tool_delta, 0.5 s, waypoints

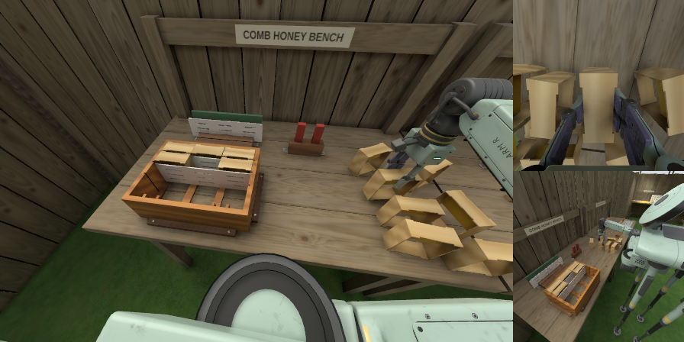R 424 403 331, 0 100 0, -2 0 100, 39. Base. Head 8 49. Camera 519, 0 75 66, 100 0 0

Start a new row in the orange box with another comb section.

R538502392500500500496 B501500500
